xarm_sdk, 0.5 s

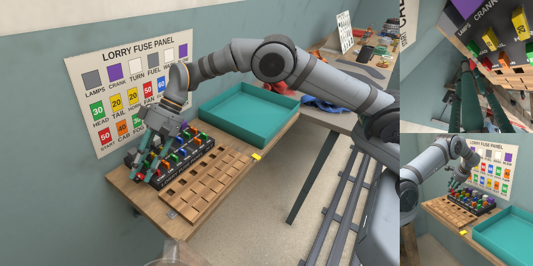R 660 296 64, -1 63 -78, 1 -78 -63, 36. Base. Camera 265 519 542, 50 -62 -61, -76 -65 3
arm.set_servo_cartesian([660.1, 296.0, 64.1, -141.0, 0.0, 0.9])
arm.set_gripper_position(236)
base.move(0.0, 0.0, 0.0)

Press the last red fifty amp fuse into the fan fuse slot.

arm.set_servo_cartesian([660.1, 279.7, 69.3, -140.9, 0.0, 0.8])
arm.set_gripper_position(171)
base.move(0.0, -0.2, 0.0)
